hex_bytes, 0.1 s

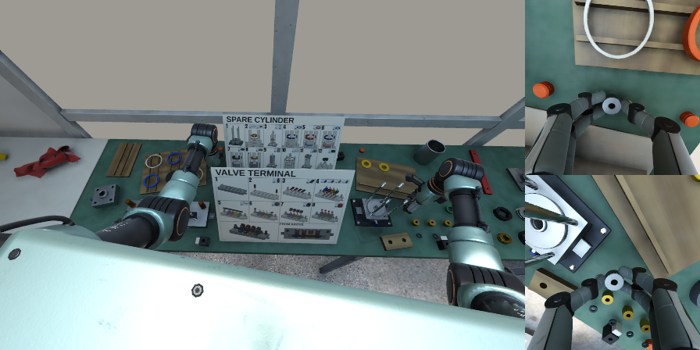R 533 726 294, 0 100 0, 71 0 70, 15, tips 0 -16 144, 12 16 146, -12 15 147. L -192 769 469, 0 100 0, -19 0 98, 19, tips 0 19 146, 12 -17 147, -12 -17 148. Base. Camera 788, 0 86 50, 100 0 0

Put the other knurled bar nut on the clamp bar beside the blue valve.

7D87F27B7804802839FF78008008008008008008008008007FF80F7B3800800800F7D8007DA7EA8008167F080081D7EA800800800
